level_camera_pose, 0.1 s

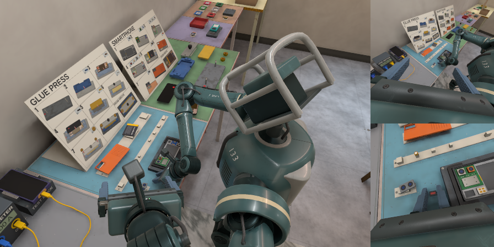R -83 915 670, -62 74 26, 38 -1 92, 23. L -76 440 303, -26 50 82, 97 12 23, 110. Base. Camera 932, 2 67 74, 100 -4 0
R479729417438574526538499592023 L481610326474550582597512523110 B500500500

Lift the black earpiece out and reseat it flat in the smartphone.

R479729418438574526538499592013
